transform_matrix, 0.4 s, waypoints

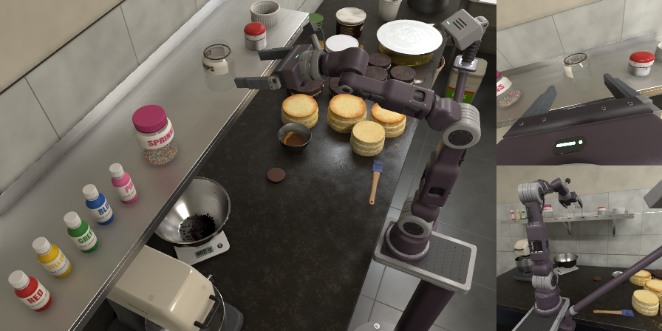R 578 -3 1466, 95 -3 -32, -3 -100 0, 110. Camera 174 739 2071, 34 -57 -75, -89 -45 -6
matrix: 0.319 -0.028 0.947 0.578 -0.010 -1.000 -0.026 -0.003 0.948 -0.001 -0.319 1.466; gripper: 0.110

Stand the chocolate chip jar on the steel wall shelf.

matrix: 0.325 -0.028 0.945 0.576 -0.010 -1.000 -0.026 -0.003 0.946 -0.001 -0.325 1.466
